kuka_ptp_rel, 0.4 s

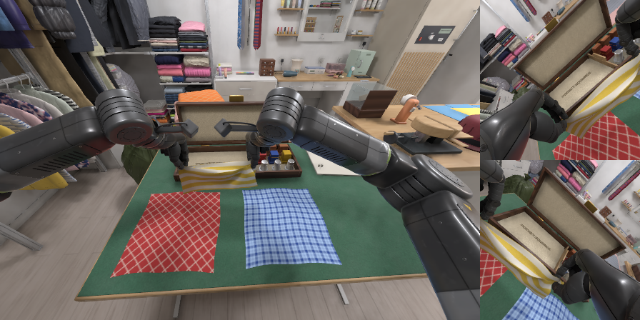R joints 96 28 -66 106 58 -98 63, 534 -64 954, -1 -1 -100, 99 11 -1, 0, tips 16 38 123, 20 52 124, 7 45 62, -10 43 56, -22 42 51. L joints 104 45 -76 111 67 -85 59, 536 150 953, -1 0 -100, -99 11 1, 0, tips 16 -42 123, 24 -54 126, 6 -52 123, -11 -43 56, -22 -42 51. Torso joints 179. Base. Head -3 30. Camera 170 -4 1270, 77 -4 -64, -5 -100 1

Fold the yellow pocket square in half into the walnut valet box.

R: PTP_REL {A1 -1.48, A2 -4.81, A3 -2.17, A4 -9.14, A5 -3.86, A6 4.71, A7 -3.10}
R: SET_thumb({thumb_x 0.9, thumb_y 0.9, thumb_z -0.9})
R: SET_index({index_x 0.6, index_y -1.8, index_z -0.3})
L: PTP_REL {A1 -3.22, A2 0.24, A3 -0.69, A4 -6.96, A5 -2.11, A6 5.16, A7 -6.21}
